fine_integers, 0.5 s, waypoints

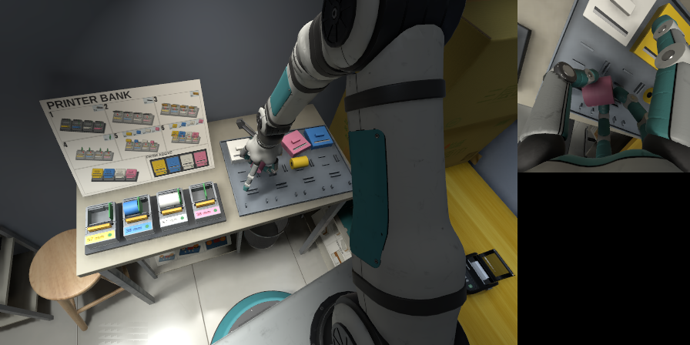R 559 -143 96, 19 -5 -98, -56 -82 -6, 34, tips 0 -25 146, 89 -29 145, 13 18 146, -16 23 147, -93 -30 144. Base. Camera 148 174 815, 44 -34 -83, -49 -87 10
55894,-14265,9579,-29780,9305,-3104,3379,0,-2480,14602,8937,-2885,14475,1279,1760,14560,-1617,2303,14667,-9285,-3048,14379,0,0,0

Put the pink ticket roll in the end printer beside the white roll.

56019,-11017,10167,-31320,3710,-2693,1891,0,-1601,14198,8901,-2871,14491,804,1374,14318,-822,1207,14072,-8926,-2893,14483,-23,8,0
